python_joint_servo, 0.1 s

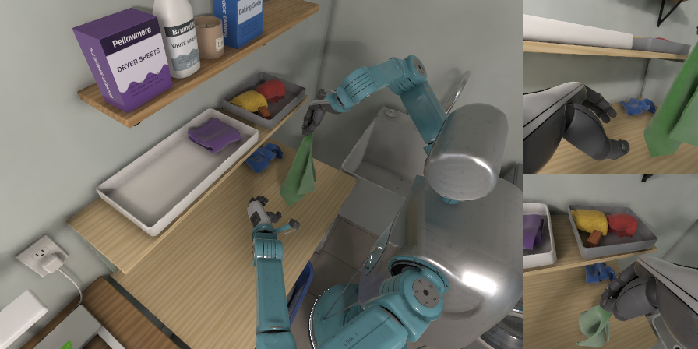R joints 133 23 -86 99 -87 101 -49, 481 -53 1225, 13 40 -91, 67 -71 -22, 0, tips 18 46 122, 21 54 124, 4 55 123. L joints 111 72 -111 126 80 -15 64, 475 143 1056, -1 -77 -64, -97 15 -16, 42, tips 15 -18 124, 21 -75 126, 4 -76 125. Torso joints 283. Base. Camera 229 590 1787, 36 -56 -75, -82 -57 3
right.servo_j([2.327, 0.393, -1.499, 1.725, -1.514, 1.759, -0.862])
right.gripper.move(0.000)
right.move_thumb(0.018, 0.046, 0.122)
right.move_index(0.021, 0.054, 0.124)
right.move_middle(0.004, 0.055, 0.123)
left.servo_j([1.945, 1.259, -1.934, 2.192, 1.397, -0.270, 1.122])
left.gripper.move(0.042)
left.move_thumb(0.015, -0.018, 0.124)
left.move_index(0.021, -0.075, 0.126)
left.move_middle(0.004, -0.076, 0.125)
torso.move(0.283)
base.move(0.000, 0.000, 0.000)

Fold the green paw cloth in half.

right.servo_j([2.356, 0.392, -1.554, 1.689, -1.448, 1.742, -0.793])
right.move_thumb(0.018, 0.055, 0.117)
right.move_index(0.020, 0.045, 0.121)
right.move_middle(0.005, 0.052, 0.122)
left.servo_j([1.881, 1.236, -1.885, 2.202, 1.195, -0.285, 1.403])
left.gripper.move(0.043)
left.move_thumb(0.015, -0.017, 0.124)
left.move_index(0.021, -0.076, 0.126)
left.move_middle(0.004, -0.076, 0.126)
torso.move(0.285)
